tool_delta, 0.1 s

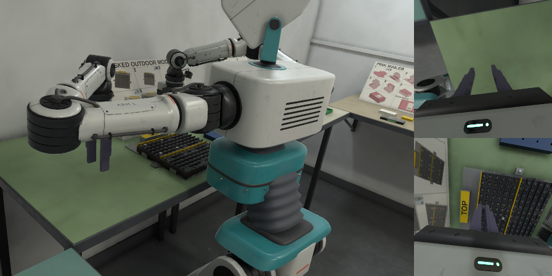R -76 480 1230, 1 100 0, 76 0 -65, 8. L -241 460 860, 0 100 0, -77 0 64, 50. Base. Camera 551, 5 38 92, 99 -13 0

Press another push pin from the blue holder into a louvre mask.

R499499506500500500492 L500500500500500500500 B500500500
